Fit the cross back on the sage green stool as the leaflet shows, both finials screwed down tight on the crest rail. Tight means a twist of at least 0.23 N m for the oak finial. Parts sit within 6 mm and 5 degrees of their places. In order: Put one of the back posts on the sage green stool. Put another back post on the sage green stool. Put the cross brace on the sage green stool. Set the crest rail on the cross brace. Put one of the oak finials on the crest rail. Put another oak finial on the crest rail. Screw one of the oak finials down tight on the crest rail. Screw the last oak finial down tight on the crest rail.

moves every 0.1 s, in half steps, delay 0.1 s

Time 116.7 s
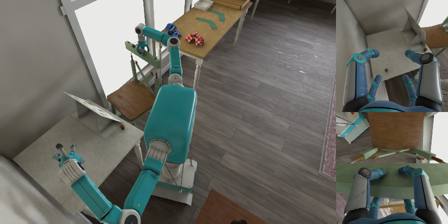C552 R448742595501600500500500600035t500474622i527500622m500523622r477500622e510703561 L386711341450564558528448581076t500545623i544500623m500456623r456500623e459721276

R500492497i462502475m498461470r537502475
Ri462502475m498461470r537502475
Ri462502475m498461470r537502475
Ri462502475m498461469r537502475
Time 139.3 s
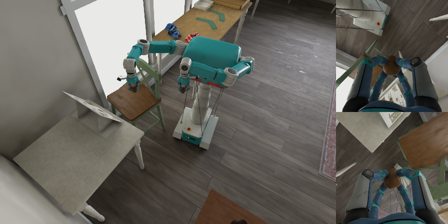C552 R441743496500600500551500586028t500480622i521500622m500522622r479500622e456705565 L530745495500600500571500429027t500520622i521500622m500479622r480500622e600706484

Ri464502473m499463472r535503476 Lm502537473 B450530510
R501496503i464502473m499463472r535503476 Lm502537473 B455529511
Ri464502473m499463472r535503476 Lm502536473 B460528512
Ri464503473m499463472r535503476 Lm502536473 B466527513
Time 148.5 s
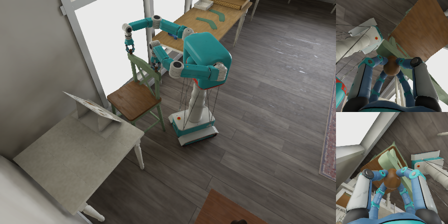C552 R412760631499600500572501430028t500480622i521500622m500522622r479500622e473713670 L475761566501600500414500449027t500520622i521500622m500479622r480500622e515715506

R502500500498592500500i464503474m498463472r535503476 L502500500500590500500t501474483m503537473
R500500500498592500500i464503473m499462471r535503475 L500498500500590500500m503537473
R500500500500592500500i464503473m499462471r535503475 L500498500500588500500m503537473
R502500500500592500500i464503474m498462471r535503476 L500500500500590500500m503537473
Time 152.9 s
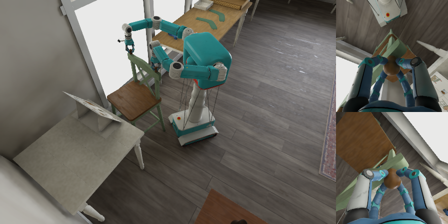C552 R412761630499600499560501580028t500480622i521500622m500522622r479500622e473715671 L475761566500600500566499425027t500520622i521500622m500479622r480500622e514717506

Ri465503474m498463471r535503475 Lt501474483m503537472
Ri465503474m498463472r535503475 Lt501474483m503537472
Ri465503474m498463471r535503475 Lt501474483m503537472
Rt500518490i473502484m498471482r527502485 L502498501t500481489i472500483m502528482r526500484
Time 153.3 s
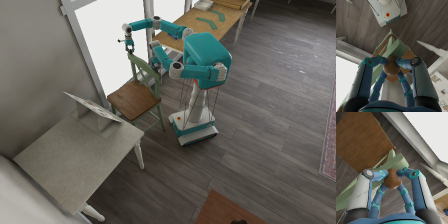C552 R412761630499600499560501580028t500480622i521500622m500522622r479500622e473715670 L475761566500600499566499425027t500520622i521500622m500479622r480500622e514717506

R502500501t500506498i491501497m499490497r509501497 L502500501500498500500t500494498i491500497m501509497r509500497
Rt500499500i501500500m500501500r499500500 L502502501t500501500i501500500m500499500r499500500
Rt500498500i502500500m500502500r498500500 Lt500502500i502500500m500498500r498500500
R502500501500490500500t500497500i503500500m500503500r497500500 L500502502500490500500t500503500i503500500m500497500r497500500
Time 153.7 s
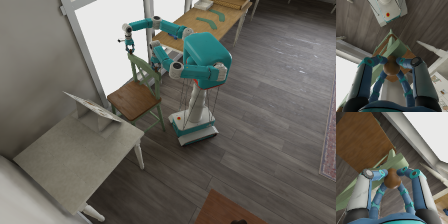C552 R412761631499600499560501580033t500478623i523500623m500524623r477500623e473715671 L476761566500600499566499425032t500522622i523500623m500477623r478500623e514717506

R502500501500450500500t500496500i504500500m500503500r496500500 L500502502500450500500t500504500i504500500m500496500r496500500
R502498501500410500500t500493500i506500500m500506500r494500500 L502498501500410500500t500508500i507500500m500493500r492500500
R502496500502396500500m500505500 L502496501500394500500t500508500
R502496500502394500500 L502496500500392500500t500505500m500496500
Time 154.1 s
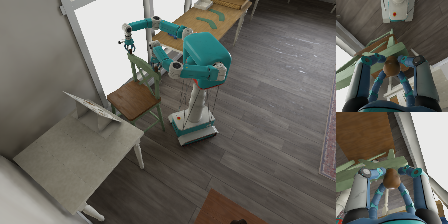C552 R413761631499600500508500600044t500471623i528500623m500529623r472500623e473716671 L476762567500600499596499473045t500529622i529500623m500471623r472500623e514717506

R502498500500392500500e500498500 L502498500500392500500t500501500
R502498501500392500500 L502496501500392500500t500499501i500500501
R502496501500392500500t500499501r499500501 L502496501500392500500
R502496501500390500500 L502498500500392500500
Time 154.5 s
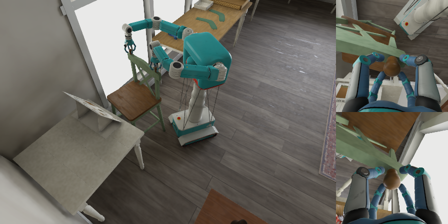C552 R413761631499600500432499573047t500470623i530500623m500530623r470500623e473716671 L476762567501600500585500552047t500530623i531500623m500470623r469500623e514716506

R502498500500390500500 L500498500500392500500
R502498500500392500500e500500500 L502496501500392500500
R502496500500392500500 L502496501500392500500
R500496502500392500500 L502498500500392500500e500506498
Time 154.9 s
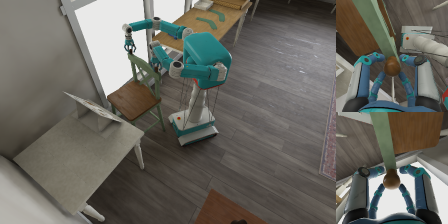C552 R413761631499600499400499499048t500469623i530500623m500530623r469500624e473716671 L476762567501600500519500598047t500530623i530500624m500470623r469500623e515715506

R502498501502392500500 L502498500500392500500
R502498500502392500500 L502498501500390498500
R502496500500392500500e497498497 L502496501500392500500
R502496501500392500500 L502496501498392500500
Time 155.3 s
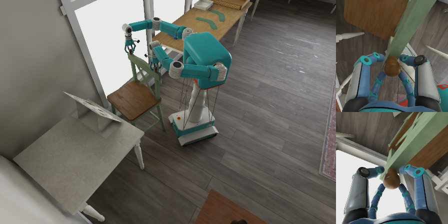C552 R413761631499600499433499426048t500469624i530500623m500530623r469500624e473717671 L476762567501600500441500581047t500530623i530500624m500470623r469500623e515715506

R502496501500392500500 L502496500498392500500
R502498501500392500500 L502498501500392500500
R500498500500390500500 L502498501500392500500
R502498500500392500500e497496497 L502498500500392500500
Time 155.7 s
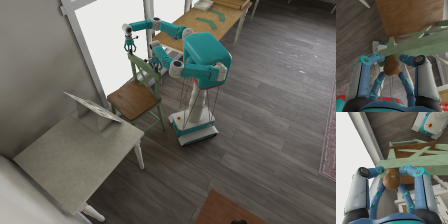C552 R412761631499600499510499400048t500469624i530500623m500530623r469500624e473718671 L476762567501600500401501511047t500530623i530500624m500470623r469500623e515713506

R502498500500392500500 L500498500500392500500
R502496501500392502500 L502496501500392498500
R502496501500392502500 L502496501500392498500
R502496501500392500500 L502498501500392500500
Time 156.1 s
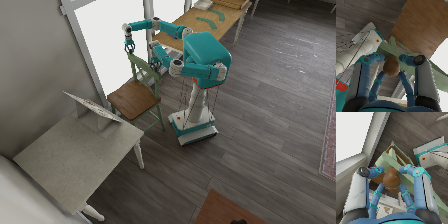C552 R413761631499600499580501440048t500469624i530500623m500530623r469500624e473718671 L476762567501600500425501434047t500530623i530500624m500470623r469500623e515712506

R502498500500392500500 L502498500498392500500
R502498500500392500500e497496497 L502498500498392500500
R502496501502392500500 L500496502500392500500
R500494502500402502500 L502496500500402500500
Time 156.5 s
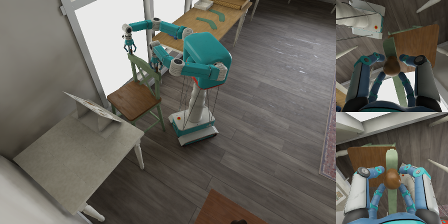C552 R413761631499600500598501518048t500469624i530500623m500530623r469500624e473718671 L476762567501600500497500400047t500530623i530500624m500470623r469500623e515709506

R502498500500442500500 L502498500500442500500
R502498501500480500500 L502498501500480500500
hold
hold
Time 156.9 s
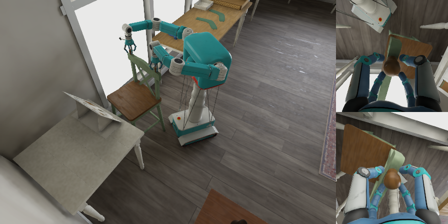C552 R413761631499600500590501543048t500469624i530500623m500530623r469500624e472718671 L476762566501600500524499403047t500530623i530500624m500470623r469500623e516709506

R502496500500502500500t500506500i496500501m500496501r506500500 L502496501500502500500t500494500i494500500m500504501r504500501
R502496500500504500500t500513500i489500501m500489501r513500500 L502494500t500487500i487500500m500511501r511500501
R502494500500506500500t500513499m500489500 L502494500500504500500m500512500r511500500
R502494500500514500500t500506500m500489500r506500500 L502494501500514500500t500494500i493500500m500507500r511500500
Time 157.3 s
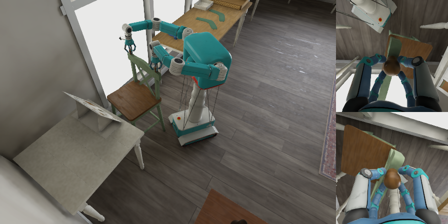C552 R413761631499600500591501540032t500478624i524500624m500524624r478500624e473718671 L476761566501600500522499402032t500522624i523500624m500476624r476500624e516709506

R502496500500548500500t500503499i496500499m500497499r503500499 L502496501500550500500t500500499i499500499m500502499r504500499
R502496500500588500500t500513494i481500491m500482492r518500491 L502496501500588500500t500487494i482500491m500518492r516500493
R502496501500606500500t500523487i469500480m500470481r531500480e502494501 L502496501502606500500t500478488i470500482m500530483r527500484
R502496501499608502500t500526484i465500476m500466477r534500476 L502498500502608501500i471500484m500528485r525500486
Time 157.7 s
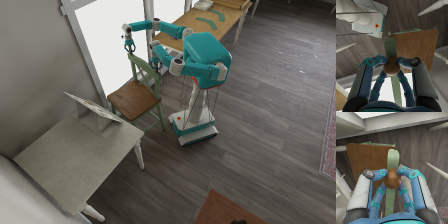C552 R413761631500600500599500485028t500480623i522500623m500522623r480500623e472718670 L476761567501600500466500406029t500521623i521500624m500478624r479500623e515710506

R502492500499608502500r533500478 L502496500500608502500i472500484m500528484r525500485
R502490500500608500500t500526483i465500475m500465475r535500475 L504496501500608502500i472500484r526500485
R502490500500608500500t500527482i463500473m500463473r536500473 L502496501500608500500i471500483
R504490499500608500500i463500472r537500472e500494498 L502496500500610500500t500479489m500528483
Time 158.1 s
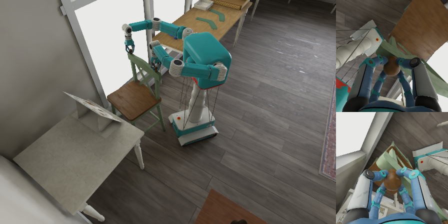C552 R412761631499600500565500424026t500481622i521500622m500521622r481500622e472718671 L476761566501600500412501452029t500520623i521500623m500478624r479500623e515711506

R504490501500608500500e505490503 L504496501500608502500m500529483
R502492500500608502500 L504496501502608501500
R502492500500610502500 L502496500500610500500
R502492500500610500500 L502496500500608500500
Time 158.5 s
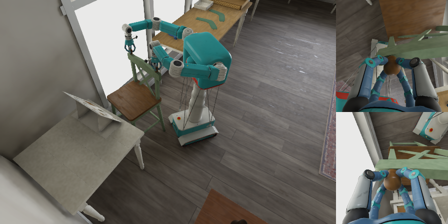C552 R412761630499600500478500403026t500481622i521500622m500521622r481500622e473717671 L475761566501600499409501542028t500520623i521500623m500478623r479500623e515713506

R502492501498608500500 L504496501502608501500
R504492501499608502500e500490502 L504496501502608501500
R504492501500608500500 L504496499500608500500
R502492501500608500500 L502496500500608500500
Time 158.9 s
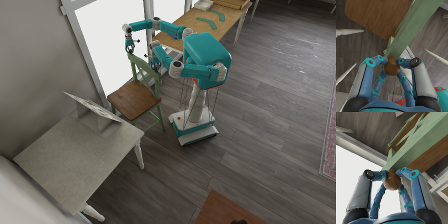C552 R413761630499600500413499450026t500482622i521500622m500521622r481500622e473717671 L476761566501600500469501595028t500520623i521500623m500478623r479500623e515715506

R502492500500610500500 L502496500500610500500
R504492499500608500500 L504496501500608500500
R504492501500608500500 L504496501502608500500
R502492501498608500500e500490500 L502496500502610500500
